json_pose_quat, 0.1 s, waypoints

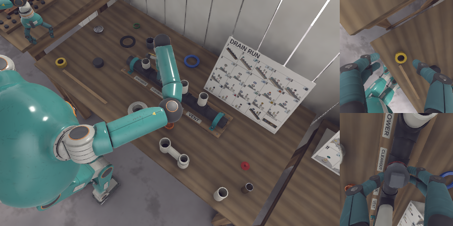R 596 -162 103, 1 1 -100, 95 32 1, 46, tips 0 -32 145, 12 30 146, -12 32 146. L 362 438 163, 0 -1 -100, 87 -50 0, 71, tips 0 45 145, 12 -44 146, -12 -44 147. Base. Camera 54 -629 1101, 36 28 -89, 62 -78 1
{"right": {"position": [0.596, -0.162, 0.103], "rotation": [0.000, -0.585, -0.811, -0.007], "gripper": 0.046, "thumb": [0.000, -0.032, 0.145], "index": [0.012, 0.030, 0.146], "middle": [-0.012, 0.032, 0.146]}, "left": {"position": [0.362, 0.438, 0.163], "rotation": [0.003, 0.865, 0.502, -0.001], "gripper": 0.071, "thumb": [0.000, 0.045, 0.145], "index": [0.012, -0.044, 0.146], "middle": [-0.012, -0.044, 0.147]}, "base": [0.000, 0.000, 0.000]}

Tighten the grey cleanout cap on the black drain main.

{"right": {"position": [0.599, -0.166, 0.104], "rotation": [-0.002, -0.819, -0.574, -0.007], "gripper": 0.032, "thumb": [0.000, -0.006, 0.136], "index": [0.012, 0.010, 0.141], "middle": [-0.012, 0.009, 0.140]}, "left": {"position": [0.363, 0.437, 0.163], "rotation": [0.003, 0.863, 0.505, -0.001], "gripper": 0.072}}
